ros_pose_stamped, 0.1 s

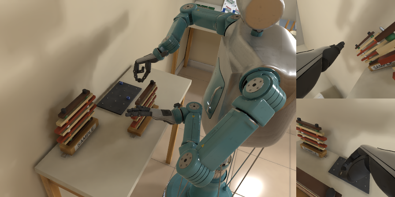R 451 -125 189, 13 48 -87, 97 -26 0, 4, tips 15 33 124, 16 59 125, 7 45 63. L 407 159 161, 69 23 -68, -63 -26 -73, 30, tips 55 -104 75, 27 -143 97, 4 -153 102. Camera 353 841 892, 4 -76 -65, -99 -10 6
right_pose: {position: {x: 0.4512, y: -0.1251, z: 0.1889}, orientation: {x: -0.766, y: -0.590, z: -0.203, w: 0.157}}
right_gripper: {position: 0.0040}
right_thumb: {thumb_x: 0.0150, thumb_y: 0.0328, thumb_z: 0.1236}
right_index: {index_x: 0.0157, index_y: 0.0589, index_z: 0.1248}
right_middle: {middle_x: 0.0066, middle_y: 0.0446, middle_z: 0.0627}
left_pose: {position: {x: 0.4072, y: 0.1591, z: 0.1611}, orientation: {x: -0.756, y: 0.519, z: -0.241, w: 0.317}}
left_gripper: {position: 0.0298}
left_thumb: {thumb_x: 0.0554, thumb_y: -0.1036, thumb_z: 0.0745}
left_index: {index_x: 0.0268, index_y: -0.1434, index_z: 0.0967}
left_middle: {middle_x: 0.0042, middle_y: -0.1534, middle_z: 0.1020}

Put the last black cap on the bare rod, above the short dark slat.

right_pose: {position: {x: 0.4560, y: -0.0742, z: 0.2069}, orientation: {x: -0.766, y: -0.590, z: -0.205, w: 0.156}}
right_gripper: {position: 0.0000}
right_thumb: {thumb_x: 0.0172, thumb_y: 0.0503, thumb_z: 0.1176}
right_index: {index_x: 0.0194, index_y: 0.0416, index_z: 0.1176}
right_middle: {middle_x: 0.0065, middle_y: 0.0446, middle_z: 0.0626}
left_pose: {position: {x: 0.4071, y: 0.1592, z: 0.1611}, orientation: {x: -0.756, y: 0.519, z: -0.241, w: 0.317}}
left_gripper: {position: 0.0295}
left_thumb: {thumb_x: 0.0559, thumb_y: -0.1034, thumb_z: 0.0745}
left_index: {index_x: 0.0268, index_y: -0.1435, index_z: 0.0966}
left_middle: {middle_x: 0.0043, middle_y: -0.1535, middle_z: 0.1018}
